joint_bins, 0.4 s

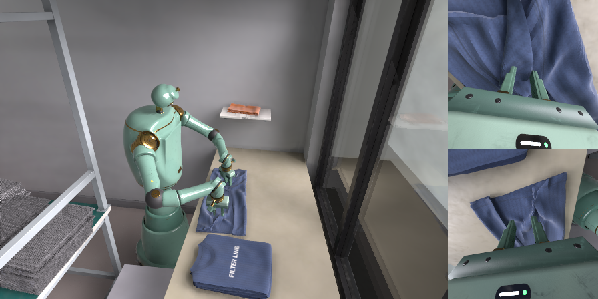R joints 51 55 -53 99 107 -104 -22, 462 -301 910, 0 18 -98, -100 0 0, 32. L joints 60 21 -80 91 87 -114 -24, 450 100 833, 8 15 -99, 77 -64 -4, 30. Torso joints 362. Base. Camera 676 -1376 1877, -15 87 -47, 98 17 1

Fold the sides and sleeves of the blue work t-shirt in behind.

128 128 128 128 128 128 128 75 127 126 128 123 127 129 125 70 128 128 128 128
